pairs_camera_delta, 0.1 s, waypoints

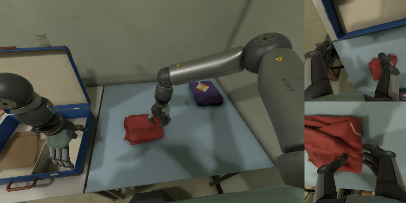R 33 109 725, -7 67 74, 98 -10 19, 36, tips 0 -27 144, 23 27 146, 0 27 146, -23 27 146. L -301 176 510, 0 66 75, 19 -74 64, 122, tips 0 71 145, 23 -69 147, 0 -69 147, -23 -69 147. Base. Head -7 49. Camera 1431, 0 -66 -75

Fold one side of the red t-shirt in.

R: position x=+0 y=+9 z=+10 rotation rx=+0.2 ry=+2.6 rz=+0.5 grip=+1 thumb thumb_x=+0 thumb_y=-1 thumb_z=+0 index index_x=+0 index_y=-1 index_z=+0 middle middle_x=+0 middle_y=+0 middle_z=+0 ring ring_x=+0 ring_y=+0 ring_z=+0 | L: position x=-1 y=+0 z=+0 grip=+1 thumb thumb_x=+0 thumb_y=+1 thumb_z=+0 index index_x=+0 index_y=+1 index_z=+0 middle middle_x=+0 middle_y=+1 middle_z=+0 ring ring_x=+0 ring_y=+1 ring_z=+0 | base forward=+0 left=+0 turn_left=+0.0 | head pan=+0.1 tilt=-0.1
